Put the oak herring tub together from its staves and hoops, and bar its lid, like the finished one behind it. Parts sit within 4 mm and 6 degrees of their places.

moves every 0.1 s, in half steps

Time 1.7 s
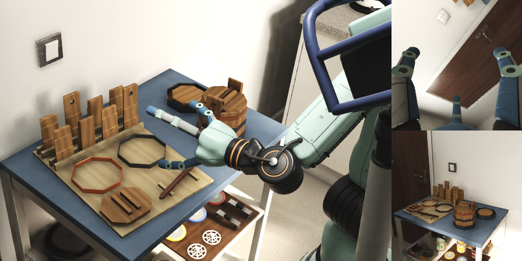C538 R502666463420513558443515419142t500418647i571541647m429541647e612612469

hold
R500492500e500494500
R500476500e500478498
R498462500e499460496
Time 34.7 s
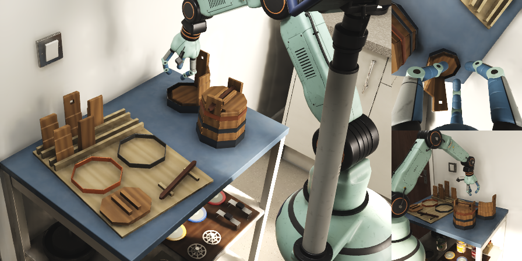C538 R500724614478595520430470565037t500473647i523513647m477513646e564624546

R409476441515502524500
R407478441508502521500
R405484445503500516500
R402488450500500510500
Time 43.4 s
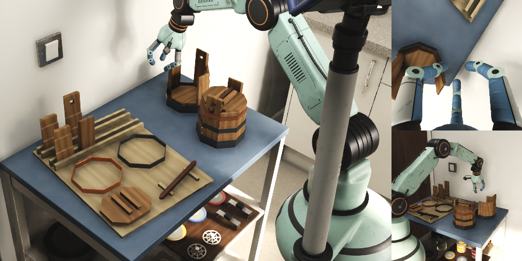C538 R488726629469594513428468562039t500472646i524514646m476514647e558636555

R450480412510504508500
R447482411505504507500
R446484413503502505500
R442486416499502504500
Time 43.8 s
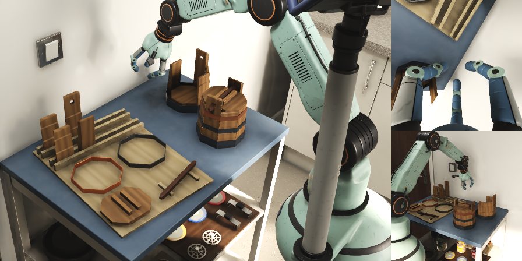C538 R475721607464591521432459561038t500473646i524514646m476514647e557627542

R441488418493500504500
R439490418488500500500
R439492420484498499500
R438494423479496498500
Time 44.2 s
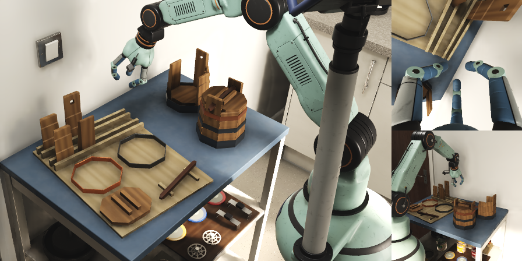C538 R464719592463592516433462564038t500473646i524514646m476514647e552627536

R434496424475496497500
R432498424471494496500
R434498425471494496500
R436506427468496494500
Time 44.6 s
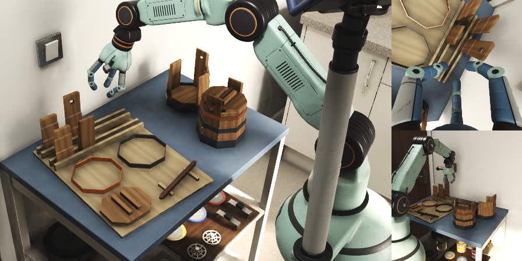C538 R448718572466594494429479568038t500473646i524514646m476514647e543636536

R445528438464500493500
R458548453464504495500
R477556478475504497500
R495550495487504498500
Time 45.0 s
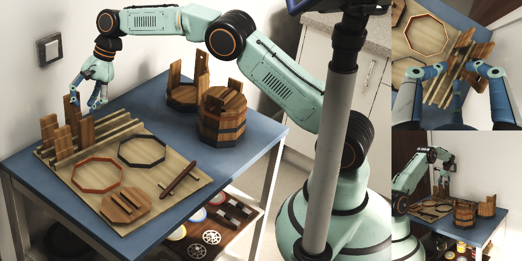C538 R439726561471592473430498571038t500473646i524514646m476514647e533651539

R502530502
hold
hold
hold
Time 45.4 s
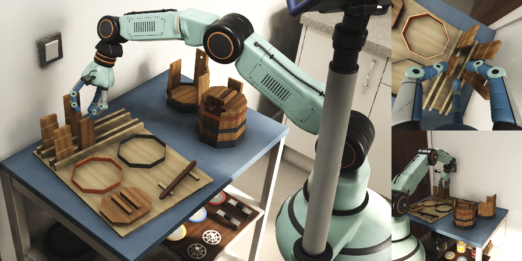C538 R439730561470591472431500572038t500473646i524514646m476514647e532653540

R498516498t500507500i494496500m507496500
R495534495t500511500i490494500m511494500
R493540495500498500500t500511500m511494499
R495534495t500504500i497499500m502498499
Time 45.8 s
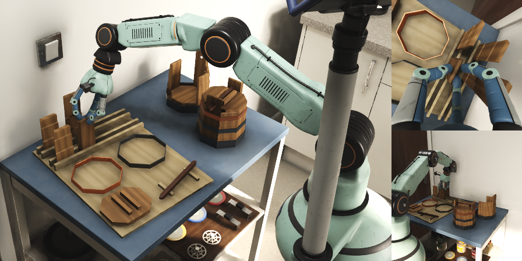C538 R438737560471591472430500572018t500483646i515509646m486509647e531655540

R497520496t500505498i493496497m508495496
Rt500504500i496498500m503498500
hold
Rt500499500i500500501m498501501
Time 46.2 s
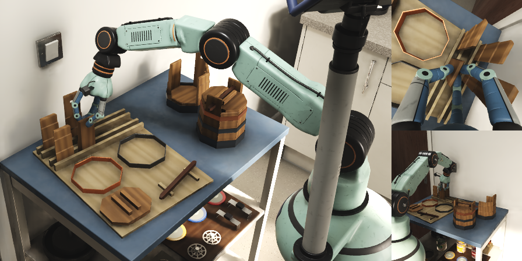C538 R438738560471591472430500572012t500485647i512508647m489507646e530656540

Rt500506496i493495495m507495495
Rt500513493i484490489m516490489
Rt500517491i480488486m520488486
Rt500517491i486489490m514489490
Rt500518490
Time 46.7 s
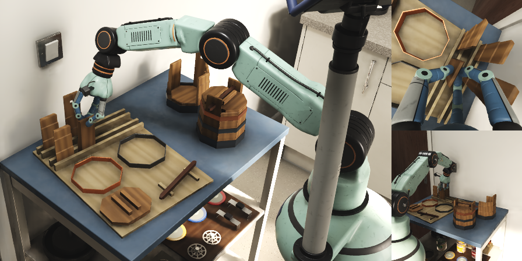C538 R438738560471591472430500572004t500486645i506506643m494506643e530656540

Ri488489491
Rm512489491
Ri488488491m512488491
R500496502
R500470502
R505444505502502500500
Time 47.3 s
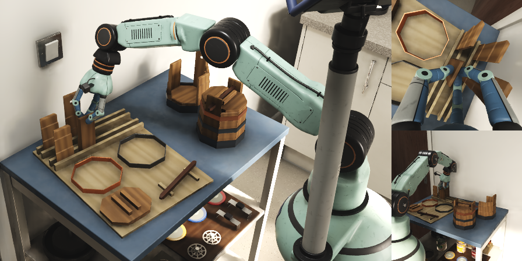C538 R438734560471591472430500572004t500486645i506506643m494505643e531656540

R526438527510508500500t500519489i489487490m512488490
R549450553518516500500
R565454569522520500500m511487490
R570458574525520501500
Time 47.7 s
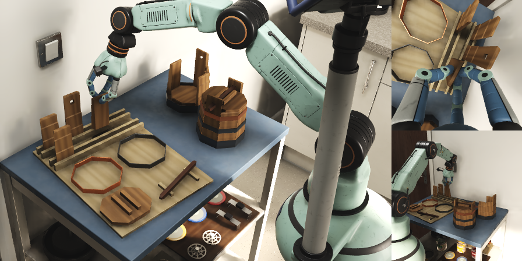C538 R449723573468594488439489579004t500486645i506505643m494505643e539642539

R572462575525520503500
R570462576525522503500i490486491
R571462578523520504500
R569464578521518504500m510487491
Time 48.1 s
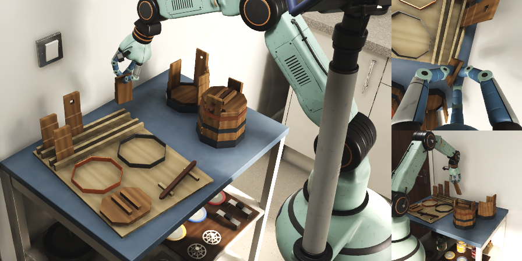C538 R464715590464593510452473584003t500486645i506505643m494505643e552628537

R567470578517518505500
R567470582515516505500
R568472584511514506500
R566476585509512504500i491486492
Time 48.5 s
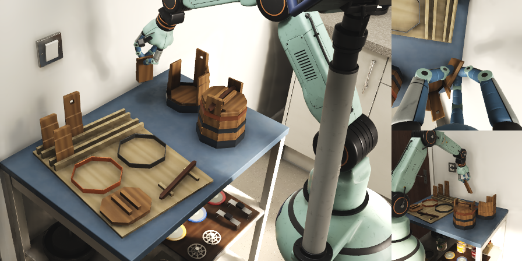C538 R478709608462589523464463585003t500486645i506505643m494505643e561622539

R564480587505512503500m509486492
R563482589503510504500
R563486589498506502500
R564488593494506501500
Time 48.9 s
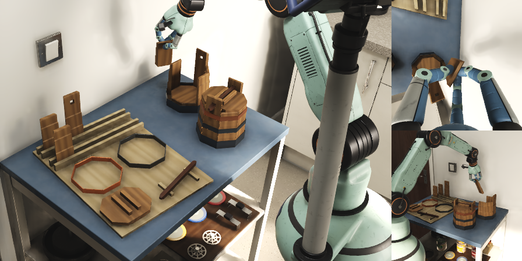C538 R492705628461589525470462587003t500486646i506505644m494505643e567623546

R560490594492504502500t500520488i492486491m508486491
R560492594492502502500
R559494592490504502500
R559502590488506500500i493486492m508486492
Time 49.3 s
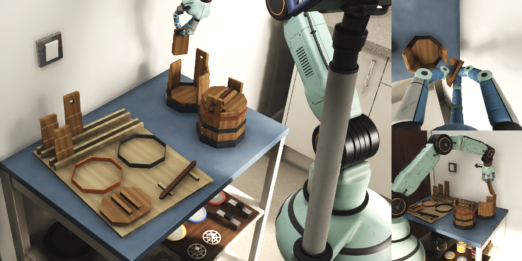C538 R505703648461590519473469591003t500485646i506505643m494504643e570632559

R549532580480510502500
R537562562474514503500
R519586535470518504500
R507594513470520504500i494486493m507486493
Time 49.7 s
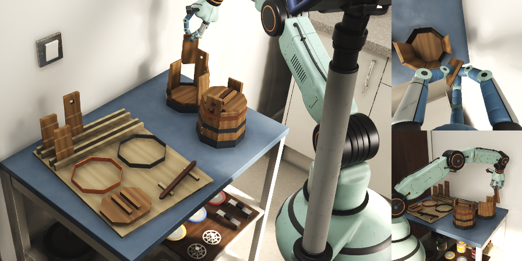C538 R512718659460592505484488598003t500485646i506505644m494504643e571652575

R501586504474516503500
R500568502480514502500
R500538500488508500500
hold
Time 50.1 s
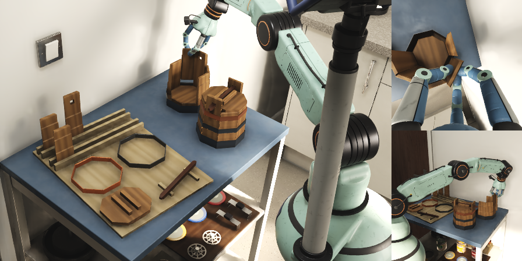C538 R512730659460591496492500600004t500485646i506504644m494504644e571666581

Rt500521487i495486493m505486492
hold
hold
R494500499500502498500
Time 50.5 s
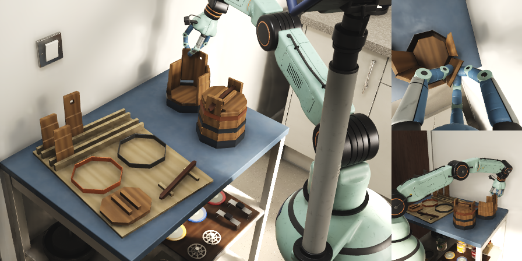C538 R512730659460591497492500600004t500485646i506504644m494504643e571666582

R490500500499504496500t500522487m505485494
R492500500499504496500
hold
hold
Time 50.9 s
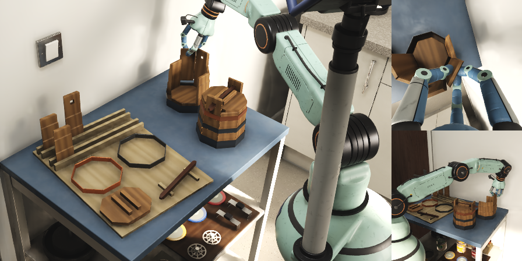C538 R510730659462592497494501600004t500485646i506504644m494504644e569668582

hold
R501506496496500501500
R502512491494500501500
R502516491
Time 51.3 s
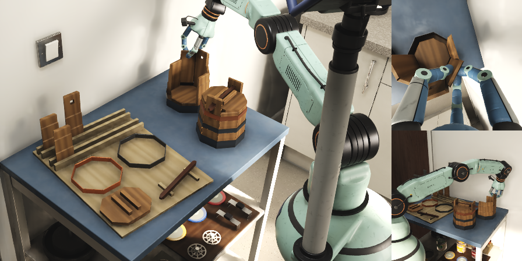C538 R511732658461592495494503600004t500485646i506504644m494504644e569669582

R501514494
R501518496i496487494
R500524500
R500528500
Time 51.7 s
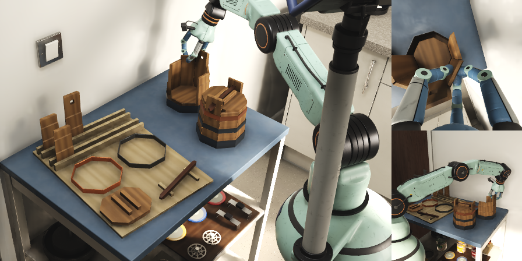C538 R511736657461592495494503600004t500485646i507504644m494504644e569668582

R500526500
R500514500
hold
hold
Rt500517490i495493496m506492495
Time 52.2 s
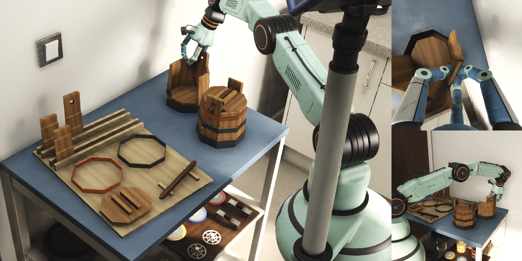C538 R511739657461592495494503600004t500485646i507504644m494504644e569669582

Rt500506497i499497498m501496498
Rt500499500i501500500m499500500
Rt500498500i502500500m498501500
hold
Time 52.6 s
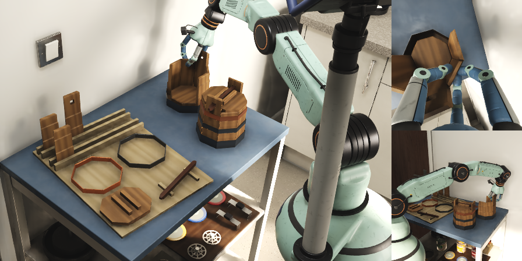C538 R511739657461592495494503600008t500482646i508505644m493506644e569669582

Rm499500500
hold
hold
R500470500500498500500t500489500i513507501m486507501
